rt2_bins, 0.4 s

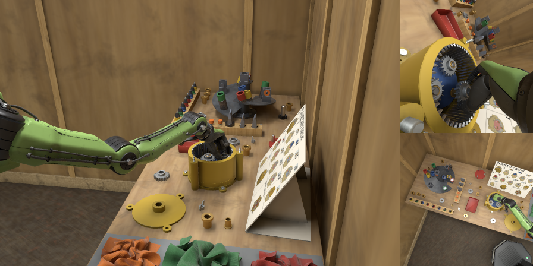R 780 -150 86, 30 -40 -87, 80 60 0, 32, tips 15 13 124, 16 77 125, 6 45 63, -10 43 56. Base. Camera -86 -1027 782, 59 68 -44, 75 -66 -2

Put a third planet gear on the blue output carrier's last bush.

0 129 128 122 128 128 128 210 128 128 128 128 128 128 128 128 128 128 128 128 128 128 128
